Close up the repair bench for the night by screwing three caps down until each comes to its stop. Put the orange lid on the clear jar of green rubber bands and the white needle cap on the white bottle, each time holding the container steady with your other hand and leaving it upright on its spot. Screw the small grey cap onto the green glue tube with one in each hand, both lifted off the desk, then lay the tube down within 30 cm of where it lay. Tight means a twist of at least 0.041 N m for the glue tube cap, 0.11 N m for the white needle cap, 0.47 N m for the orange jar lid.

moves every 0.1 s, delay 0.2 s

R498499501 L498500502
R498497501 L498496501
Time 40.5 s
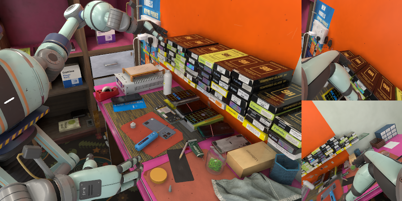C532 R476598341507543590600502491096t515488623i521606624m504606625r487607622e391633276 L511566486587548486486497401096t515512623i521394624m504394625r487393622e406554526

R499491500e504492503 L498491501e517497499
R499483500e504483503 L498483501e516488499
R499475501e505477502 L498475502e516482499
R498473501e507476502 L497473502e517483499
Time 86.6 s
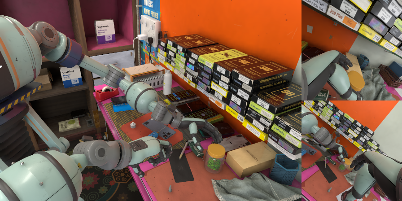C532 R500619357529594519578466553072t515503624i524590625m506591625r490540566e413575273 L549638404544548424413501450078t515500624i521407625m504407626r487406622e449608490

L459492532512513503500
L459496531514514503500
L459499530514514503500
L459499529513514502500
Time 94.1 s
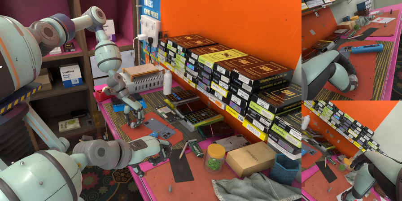C532 R500619357529594519578466553072t515503624i524590625m506591625r490540566e413575273 L476662455493597475403500526017t515470624i524440625m506436626r490460561e425557526

L497499501
L498492499m500509497r500499497
L500482496t501485496
L503472489500499499500
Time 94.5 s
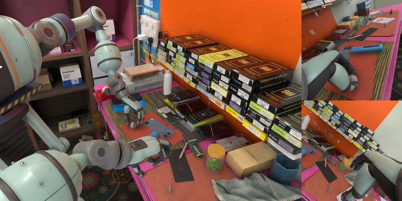C532 R500619357529594519578466553072t515503624i524590625m506591625r490540566e413575273 L476660455493597475403500526017t515470624i523440626m506436625r490459558e425556526

L506469479500498499500r500499499
L510477467500497500500t501484495i499507497
L514489457500496500500
L516497453500495500500t501483495i499508497m500509496r500499499
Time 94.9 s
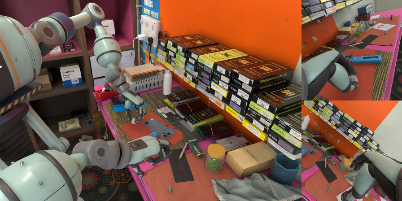C532 R500619357529594519578466553072t515503624i524590625m506591625r490540566e413574273 L480649446495597475403501523017t515471624i523440625m506437626r490458556e426555526

L517500452500494500500
L517500451500494500500
L517500451500494499500t501482495m499510496
L517499452500494499500e539542459
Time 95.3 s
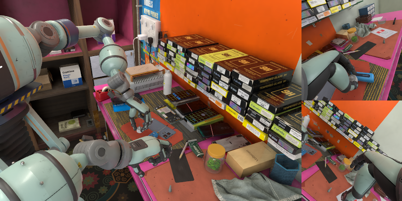C532 R500619357529594519578466553072t515503624i524590625m506591625r490540566e413575273 L488649426496597475401500515017t515470624i524441625m507437625r490457555e439573518

L517500452500494500500
L518500451500495500500
L517501452500495499500
L516502455500495499500
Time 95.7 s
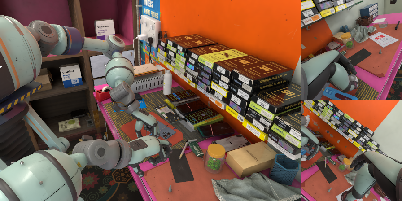C532 R500619357529594519578466553072t515503624i524590625m506591625r490540566e413574273 L496649406498597474400500507016t515470624i524441625m506437625r490457555e453588502

L514505460500495499500
L510512470e516517460
L507517479500498499500
L504519487
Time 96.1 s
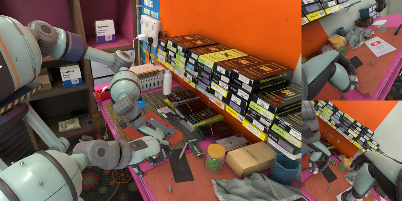C532 R500619357529594519578466553072t515503624i524590625m506591625r490540566e413574273 L502651389500597475400500501016t515470624i524441625m506437625r490457555e461598484

L502518491
L501516495
L500512496
L499506498
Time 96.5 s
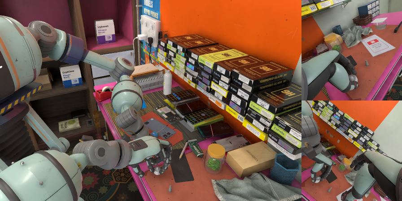C532 R500619357529594519578466553072t515503624i524590625m506591625r490540566e413575273 L504659384501597474400501500016t515470624i524441625m506437625r490457555e461602479

hold
L499499501
hold
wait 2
L499499500
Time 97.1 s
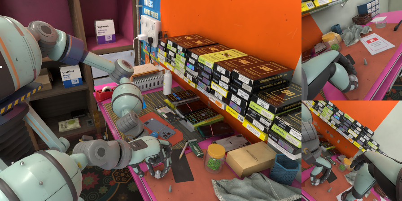C532 R500619357529594519578466553072t515503624i524590625m506591625r490540566e413575273 L505661383501597474400501500016t515470624i524441625m506437625r490457555e461603478

L499498500
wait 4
L499501501
L499503501500500501500
L499504500
L499504500
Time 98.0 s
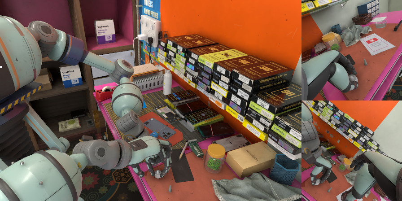C532 R500619357529594519578466553072t515503624i524590625m506591625r490540566e413575273 L505661383501597474400501500016t515470624i524441625m506437625r490457555e461603478

L498504500
R498499501 L499499501
hold
L499499501
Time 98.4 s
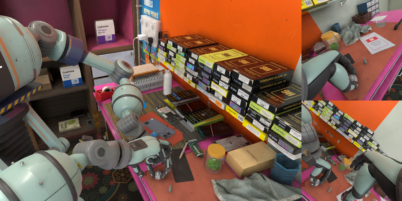C532 R500619357529594519578466553072t515503624i524590625m506591625r490540566e413575273 L505662383500597474400500500016t515470624i524441625m506437625r490457555e461604478

hold
hold
hold
Rt500501500 Lt501483495i498507498
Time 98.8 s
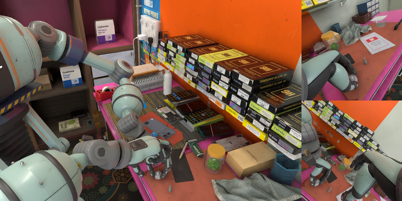C532 R500619357529594519578466553072t515503624i524590625m506591625r490540566e413574273 L505662383500597474400500500016t515470624i524441625m506437625r490457555e461604478

Rt500504500i500497500m500496500 Lt500492498i499503499m500505498
Rt500508500i500493500m500493500 Lt500501500i501500500m500501500
Rt500510500i500490500m500490500 Li501500500m500499500
Rt500511500i500489500m501489500 Li500499500m500499500
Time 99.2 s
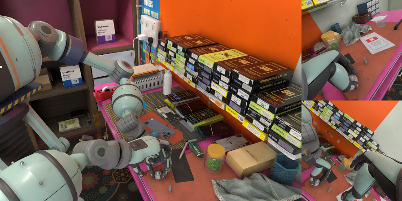C532 R500619357529594519578466553068t515505624i524588625m506589625r490540566e413574273 L505662383500597474400500500017t515471625i524440625m506437625r490457555e461604478

Rt500503500i500499500m500498500 Lt500500499m500499500
Rt500509499i500497499m500496499r500500498 Lt500501500i499498500m500498500
Rt500499500i500498500m500498500r500500501 Lt500505500i500494500m500494500r500500501
Ri500499500m500499500r500500501 Lt500508500i500489500m500491500r500501505
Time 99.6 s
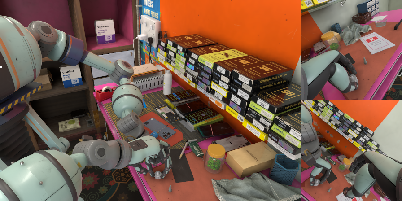C532 R500619357529594519578466553050t515515624i524580626m506580626r490540566e413574273 L505662383500597474400500500021t515473624i524439625m506435626r490457555e461604478

Rt500504500i500497500m500496500r500500501 Lt500510500i500487500m500490500r500501506
Rt500501500i500499500m500498500 Lt500510500i500487500m500490500r500501505
Rt500505500i500497500 Lt500510500i500488500m500490500r500501505
Rt500499500i500499500 Lt500510500i500489500m500489500r500501504
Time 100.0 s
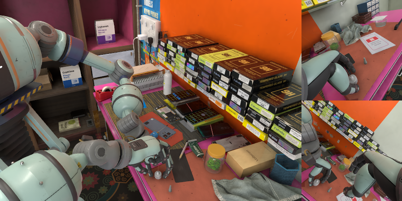C532 R500619357529594519578466553044t515518624i524577625m506576625r490540566e413574273 L505662383500597474400500500040t515481624i524427625m506425626r490458560e461604478

Lm500493500r500501504
hold
hold
hold
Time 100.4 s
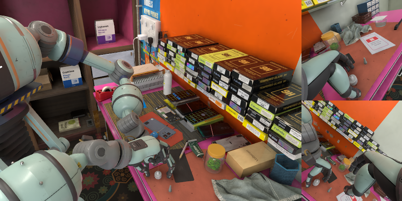C532 R500619357529594519578466553042t515518624i524575625m506575625r490540566e413574273 L505662383500597474400500500063t515492624i524414625m506414626r490460566e461604478

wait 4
L498493500
L498483500
L499470501
L499459501
L499451504499499499500e511482501
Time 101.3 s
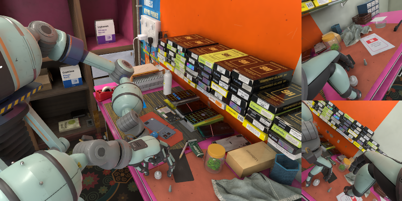C532 R500619357529594519578466553042t515518624i524575625m506575625r490540566e413574273 L505658383500597474400500500063t515493624i524414625m506414626r490460566e462602479

L498450511498496499500e509480506
L497461522495492497500
L497479534492488496500
L497493542490485495500
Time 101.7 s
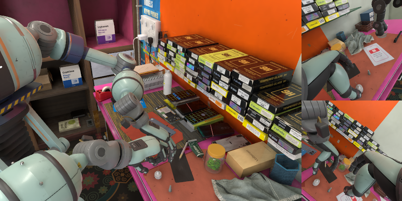C532 R500619357529594519578466553042t515518624i524575625m506575625r490540566e413574273 L505638386503596472400502496063t515493624i524414625m506414626r490460566e463594484

L497497543489484494500
L496498543489484494500
L497498542490485494500e479489528
L497499542490485494500e480487526
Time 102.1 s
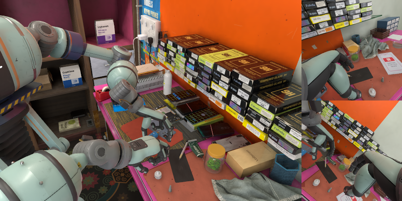C532 R500619357529594519578466553042t515518624i524575625m506575625r490540566e413574273 L504634403517590460404507474063t515493624i524414625m506414626r490460566e453591500

L497498543490484494500e481486523
R498500501 L496499543490484494500
L496498543490484494500
L496499543491484494500
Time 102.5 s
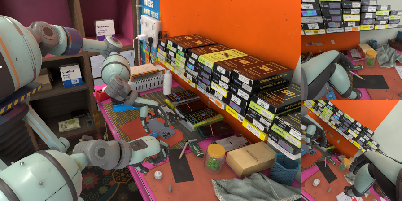C532 R500619357529594519578466553042t515518624i524575625m506575625r490540566e413574273 L504633420535581453413509452063t515493624i524414625m506414626r490460566e443583512

L497498544491483494500
R498501503500499500500 L497499544492483494500
R499502505499497501500 L497500545492483494500
R499503506498497501500 L497500536494486495500
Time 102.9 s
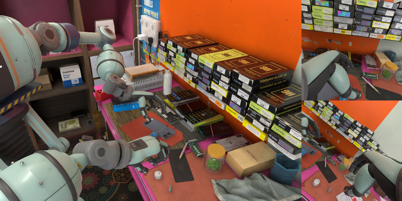C532 R500619357529594519578466553042t515518624i524575625m506575625r490540566e413574273 L503632438552571453427508432063t515493624i524414625m506414626r490460566e435574520

R499502505498497501500 L498500523497490497500
R498502504 L498500513498494498500
R499501504500498500500 L498500511499496499500
R498502504499498501500 L498500511499496499500
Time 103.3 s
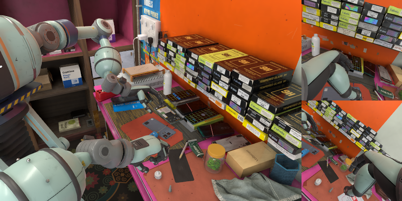C532 R500620358527595518576468557042t515518624i524575625m506575625r490540566e415573274 L503632451564564458441506420063t515493624i524414625m506414626r490460566e432569522

R498502504499498501500 L498500510499496499500e499510499
R498501504499498501500 L498500510499496498500e497512500
R498502504499498501500 L497500511498496499500e493515500
R498501504499497500500 L498499511498496498500e490517501
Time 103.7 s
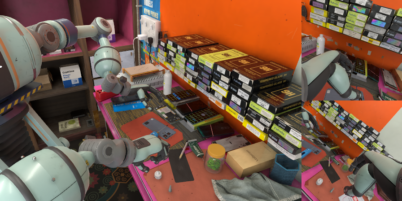C532 R500621360525595518575469559042t515518624i524575625m506575625r490540566e416572275 L503632455567562460446506416063t515493624i524414625m506414626r490460566e431569523

R497504506499496501500 L497500515498494498500e485522502
R498503508498496501500 L497499519498492498500e479526503
R499504509498496502500 L496500522498492498500e476527503
R498504508498495502500 L496499523498492497500e476525503
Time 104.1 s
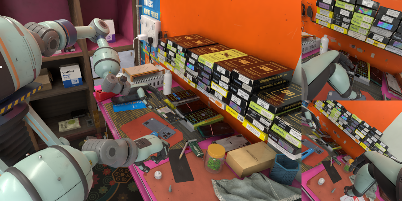C532 R501622361523596518572471563042t515518624i524575625m506575625r490540566e418570276 L503632460571560464451505413063t515493624i524414625m506414626r490460566e426572524

R498504508498495502500 L496499523499493497500e479522502
R499505510498494502500 L496499527498491497500e476523501
R499509515497491503500 L497501537497486496500e466536498
R500510518495488504500 L497501544497482495500e458546494
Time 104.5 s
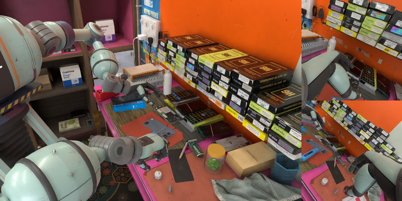C532 R501624364519597517568475568042t515518624i524575625m506575625r490540566e422567280 L503633468577557470461504408063t515493624i524414625m506414626r490460566e417577526

R500511520494487504500 L497502548498481495500e459552486
R501510520495488504500 L497502547499481495500e465553479
R501512519495488504500 L498503546499481495500e473553473
R501512518495488504500 L498503545499481495500e481553467
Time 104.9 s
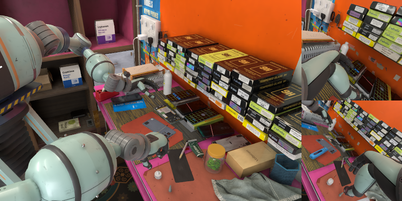C532 R502628371512598513557483581042t515518624i524575625m506575625r490540566e429565289 L503633487585551489486503401064t515493624i524414625m506414626r490460566e396595522

R501511517495489503500 L498504546500480496500e488551463
R500513515496491503500 L498504546500481496500e497549459
R501513513496493502500 L499503544500482496500e505546456
R501514511495495502500 L498503539500483496500e512537463
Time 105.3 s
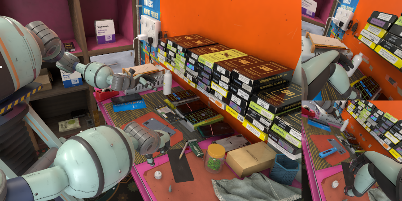C532 R503634378504600508543491590042t515518624i524575625m506575625r490540566e434569299 L502635507588546514514502401064t515493624i524414625m506414626r490460566e386615508

R501512510495496501500 L498502532500486497500
R500512508496496501500 L499502526500489497500
R500509506497497501500 L499501519500492498500
R500505504 L498500511500495499500
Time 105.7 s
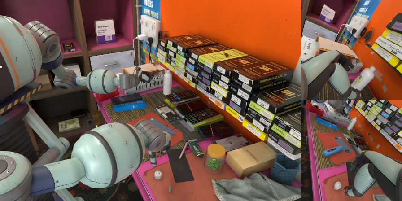C532 R504640383501600502536498593042t515518624i524575625m506575625r490540566e437573306 L502636523585542532535501406064t515493624i524414625m506414626r490460566e388624498

L498499505
hold
hold
hold
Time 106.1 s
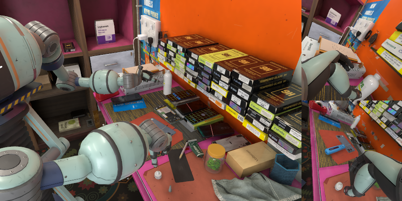C532 R504642384500600500534500594042t515518624i524575625m506575625r490540566e438574309 L502636528583541538541500409064t515493624i524414625m506414626r490460566e389625497

hold
R498498499
hold
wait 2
R498506502 L507499502
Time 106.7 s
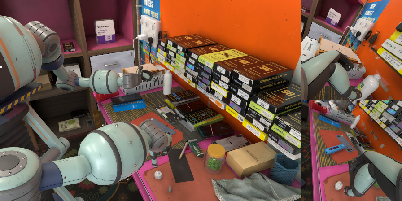C532 R504642384500600500534500594042t515518624i524575625m506575625r490540566e438573308 L502636528583541538541500409064t515493624i524414625m506414626r490460566e389625497

R497514504 L515499505
R497522504 L520501507e531501500
R498524502 L521503508e532500500
R497525501 L519505508e530500498
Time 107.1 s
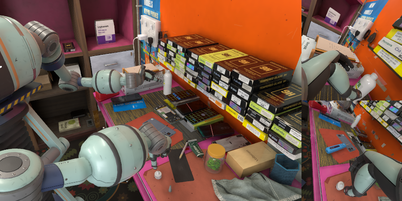C532 R504648385500600500534500594042t515518624i524575625m506575625r490540566e437577310 L507636529583541538541500409064t515493624i524414625m506414626r490460566e395625498

R497523500 L517506508e528500497
R497522500 L515507508e527500496
R498520501 L515507507e526501495
R498515501 L513506506e524501495
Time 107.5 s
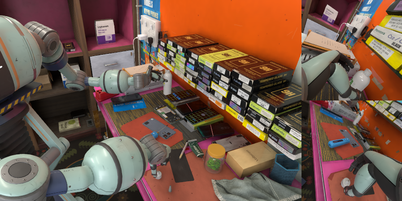C532 R504658384500600500534500594042t515518624i524575625m506575625r490540566e436584313 L515639533583541538541500409064t515493624i524414625m506414626r490460566e402625498

R497510500 L509505505e521500496
L504502503
L500500501
hold
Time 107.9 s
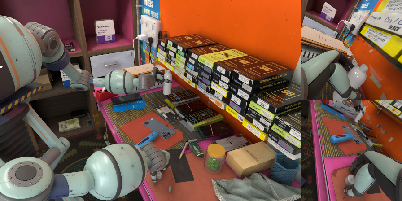C532 R504664385500600500534500594042t515518624i524575625m506575625r490540566e436587315 L520641535583541538541500409064t515493624i524414625m506414626r490460566e407624497

R498499501
hold
hold
Rt500501500i500499500m500499500 Lt500497500i500502500m500502500
